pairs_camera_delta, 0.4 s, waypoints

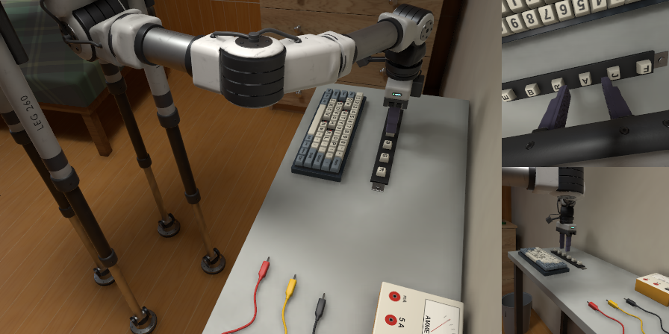R 316 -104 947, 9 72 69, 35 -67 65, 44. Base. Camera 662, -9 -72 -69

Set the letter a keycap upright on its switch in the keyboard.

position x=+1 y=+5 z=+5 rotation rx=+0.1 ry=+0.0 rz=-0.1 grip=-14 | base forward=+0 left=+0 turn_left=+0.0
